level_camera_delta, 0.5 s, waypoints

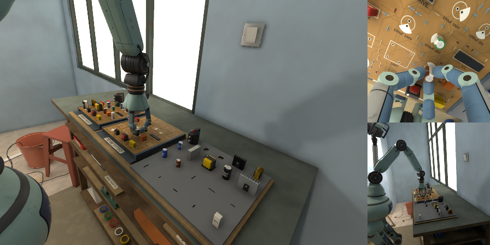R -154 334 615, 0 100 -2, 74 -2 -67, 12, tips 0 -14 146, 13 7 146, -12 7 147. Base. Camera 1197, 4 42 91, 100 -9 0

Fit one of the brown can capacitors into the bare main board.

R500506500500500500497t500501500i499500500m501500500 B499500500
